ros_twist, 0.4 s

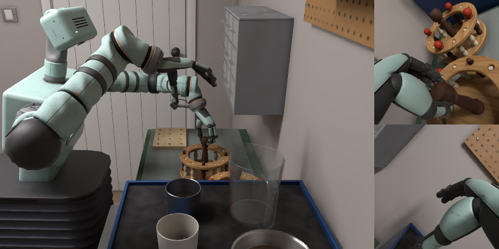R 496 -236 444, 43 8 -90, 88 17 43, 81, tips 13 -10 103, 18 89 104, 3 90 105. L 544 88 158, -1 0 -100, -72 70 1, 24, tips 12 -19 104, 20 -56 106, 5 -56 105. Base. Camera 484 -1071 710, -1 92 -39, 100 1 0

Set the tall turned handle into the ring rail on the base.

right_twist: {linear: {x: 0.000, y: 0.000, z: 0.000}, angular: {x: 0.00, y: 0.00, z: 0.00}}
right_gripper: {position: 0.081}
right_thumb: {thumb_x: 0.000, thumb_y: 0.000, thumb_z: 0.000}
right_index: {index_x: 0.000, index_y: 0.000, index_z: 0.000}
right_middle: {middle_x: 0.000, middle_y: 0.000, middle_z: 0.000}
left_twist: {linear: {x: 0.000, y: 0.000, z: -0.001}, angular: {x: -0.01, y: -0.03, z: -1.67}}
left_gripper: {position: 0.026}
left_thumb: {thumb_x: -0.004, thumb_y: 0.054, thumb_z: 0.015}
left_index: {index_x: 0.005, index_y: -0.038, index_z: 0.012}
left_middle: {middle_x: 0.000, middle_y: -0.021, middle_z: 0.006}
cmd_vel: {linear: {x: 0.000, y: 0.000}, angular: {z: 0.000}}
